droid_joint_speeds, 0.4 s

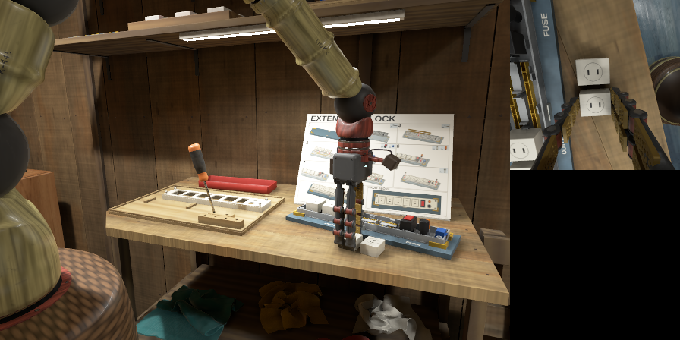R joints 21 24 32 78 -1 46 -111, 622 -226 832, 0 -1 -100, -100 -2 0, 48. Torso joints 140. Base. Camera -48 -530 1130, 74 64 -21, 65 -76 -2

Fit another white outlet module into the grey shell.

[0.00, 0.00, 0.00, 0.00, 0.00, 0.00, 0.00, 0.73, 0.000, 0.000, 0.000, 0.000]
